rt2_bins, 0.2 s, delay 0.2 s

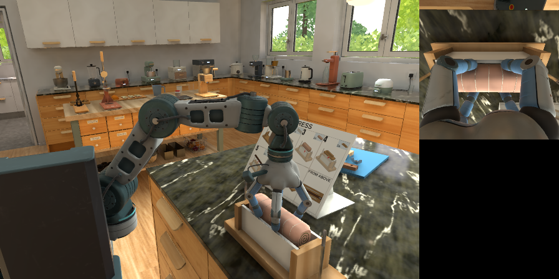R -256 -529 127, 0 0 -100, 79 -61 0, 75, tips 0 -47 157, 47 0 156, 0 47 157, -46 0 157. Base. Camera -792 -146 553, 89 -33 -32, -36 -93 -3

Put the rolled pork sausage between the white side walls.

0 128 128 130 128 128 128 160 128 128 128 128 128 128 128 128 128 128 128 128 128 128 128
